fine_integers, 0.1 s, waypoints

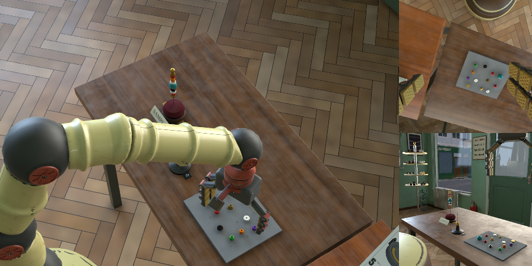R 422 -265 347, 0 0 -100, 0 100 0, 132. Camera -192 -575 1602, 49 33 -81, 58 -82 2
42218,-26524,34695,-1,-31405,-9,13199

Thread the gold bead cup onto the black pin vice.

42218,-26524,34695,-1,-31405,-9,9196
